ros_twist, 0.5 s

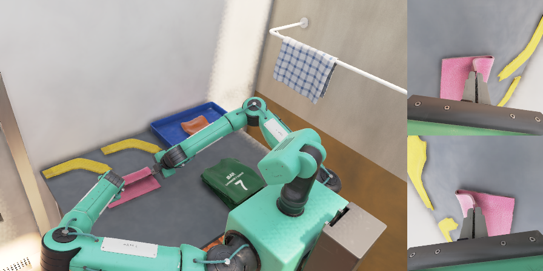R 680 41 64, 57 13 -81, -82 5 -57, 1. L 694 265 66, 56 -14 -82, 82 -5 57, 2. Base. Camera -193 639 1100, 56 -57 -61, -66 -75 9

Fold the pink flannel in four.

right_twist: {linear: {x: -0.067, y: 0.006, z: -0.054}, angular: {x: -0.01, y: -0.14, z: 0.00}}
right_gripper: {position: 0.000}
left_twist: {linear: {x: -0.067, y: 0.004, z: -0.056}, angular: {x: 0.00, y: -0.16, z: -0.02}}
left_gripper: {position: 0.000}
cmd_vel: {linear: {x: 0.000, y: 0.000}, angular: {z: 0.000}}
